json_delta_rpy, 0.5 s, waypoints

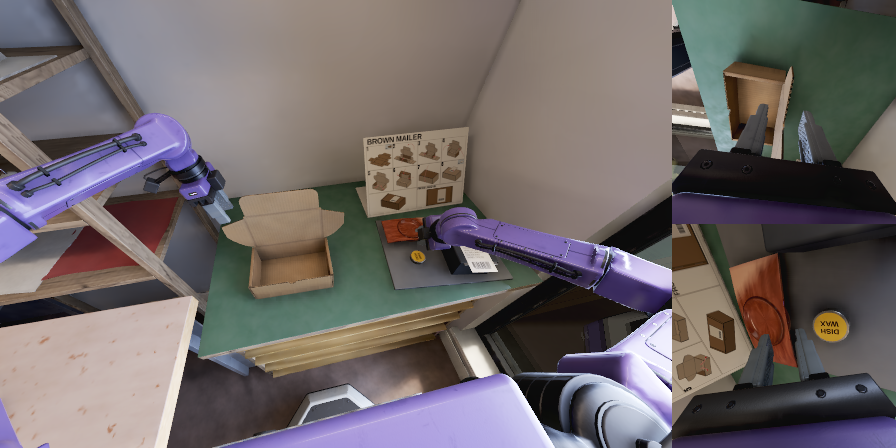R 514 -378 90, 53 -6 -85, -84 8 -53, 30. L 586 189 245, -1 -17 -99, 100 -4 0, 40. Base. Head -11 49. Camera 127 -16 665, 65 -13 -75, -20 -98 0

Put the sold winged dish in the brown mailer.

{"right": {"position": {"x": 32.5, "y": -4.6, "z": -49.6}}, "left": {"position": {"x": 0.1, "y": 0.2, "z": 0.2}}}
